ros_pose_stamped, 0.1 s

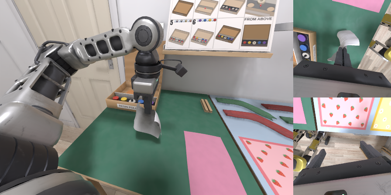R 330 -341 167, 0 0 -100, 61 -79 0, 110. L 330 189 160, 2 0 -100, -94 -33 -2, 2. Base. Head 34 32. Camera 114 50 368, 70 47 -53, 56 -83 0
right_pose: {position: {x: 0.3299, y: -0.3406, z: 0.1670}, orientation: {x: -0.946, y: -0.323, z: 0.000, w: 0.002}}
right_gripper: {position: 0.1095}
left_pose: {position: {x: 0.3295, y: 0.1890, z: 0.1604}, orientation: {x: -0.815, y: 0.579, z: -0.008, w: 0.007}}
left_gripper: {position: 0.0019}
base: {forward: 0.0000, left: 0.0000, turn_left: 0.000}
head: {pan: 0.594, tilt: 0.560}

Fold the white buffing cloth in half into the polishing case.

right_gripper: {position: 0.1100}
left_pose: {position: {x: 0.3412, y: 0.2111, z: 0.1764}, orientation: {x: -0.817, y: 0.577, z: -0.011, w: 0.015}}
left_gripper: {position: 0.0017}
head: {pan: 0.593, tilt: 0.560}
